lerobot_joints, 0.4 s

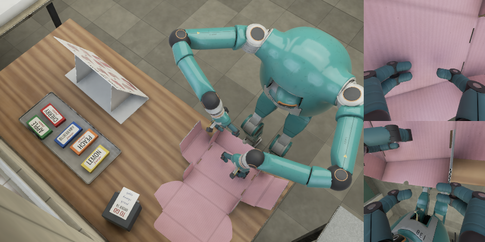R joints 107 72 -78 118 -68 64 -25, 410 -88 92, -15 40 -91, -3 -92 -40, 43, tips 0 -31 129, 12 29 130, -12 30 130. L joints 99 49 -74 99 -91 65 -18, 504 3 13, 3 -35 -94, 2 -94 35, 44, tips 0 31 129, 12 -31 131, -12 -30 131. Torso joints 397. Base. Camera 1028 189 1479, -34 -30 -89, -65 76 -1
{"right_j1.pos": 106.9, "right_j2.pos": 71.7, "right_j3.pos": -78.3, "right_j4.pos": 118.4, "right_j5.pos": -67.7, "right_j6.pos": 63.8, "right_j7.pos": -24.6, "right_grip.pos": 34, "right_thumb_x.pos": 0.0, "right_thumb_y.pos": -31.3, "right_thumb_z.pos": 129.5, "right_index_x.pos": 11.5, "right_index_y.pos": 28.7, "right_index_z.pos": 129.6, "right_middle_x.pos": -11.5, "right_middle_y.pos": 29.7, "right_middle_z.pos": 130.4, "left_j1.pos": 99.3, "left_j2.pos": 48.6, "left_j3.pos": -74.5, "left_j4.pos": 98.5, "left_j5.pos": -90.8, "left_j6.pos": 64.7, "left_j7.pos": -17.9, "left_grip.pos": 35, "left_thumb_x.pos": 0.0, "left_thumb_y.pos": 31.0, "left_thumb_z.pos": 129.1, "left_index_x.pos": 11.5, "left_index_y.pos": -30.7, "left_index_z.pos": 130.7, "left_middle_x.pos": -11.5, "left_middle_y.pos": -30.0, "left_middle_z.pos": 130.6, "t1.pos": 397.3, "forward.pos": 0.0, "left.pos": 0.0, "turn_left.pos": 0.0}

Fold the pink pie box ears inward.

{"right_j1.pos": 106.8, "right_j2.pos": 66.7, "right_j3.pos": -77.4, "right_j4.pos": 105.7, "right_j5.pos": -65.3, "right_j6.pos": 67.8, "right_j7.pos": -32.6, "right_grip.pos": 35, "right_thumb_x.pos": 0.0, "right_thumb_y.pos": -31.2, "right_thumb_z.pos": 129.5, "right_index_x.pos": 11.5, "right_index_y.pos": 31.0, "right_index_z.pos": 131.5, "right_middle_x.pos": -11.5, "right_middle_y.pos": 29.7, "right_middle_z.pos": 130.3, "left_j1.pos": 97.2, "left_j2.pos": 48.7, "left_j3.pos": -74.7, "left_j4.pos": 98.2, "left_j5.pos": -91.3, "left_j6.pos": 62.4, "left_j7.pos": -19.2, "left_grip.pos": 44, "left_thumb_x.pos": 0.0, "left_thumb_y.pos": 31.0, "left_thumb_z.pos": 129.7, "left_index_x.pos": 11.5, "left_index_y.pos": -38.6, "left_index_z.pos": 133.7, "left_middle_x.pos": -11.5, "left_middle_y.pos": -44.7, "left_middle_z.pos": 136.6, "t1.pos": 395.7, "forward.pos": 0.0, "left.pos": -0.1, "turn_left.pos": 0.0}
